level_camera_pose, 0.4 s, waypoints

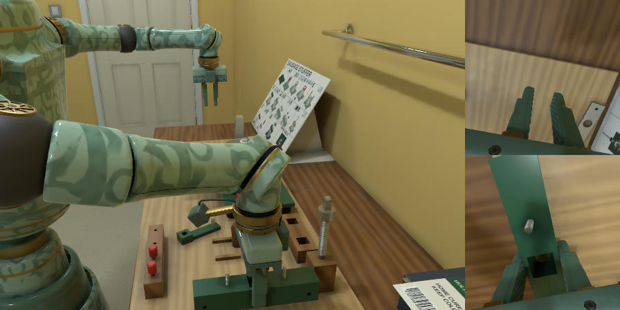R 33 419 444, 0 100 0, -15 0 99, 36. L -78 326 1223, 1 100 0, 99 -1 13, 22. Base. Camera 485, 0 39 92, 100 1 0
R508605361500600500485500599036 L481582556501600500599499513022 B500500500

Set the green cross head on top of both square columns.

R508568362500600500484500599026 L480582556
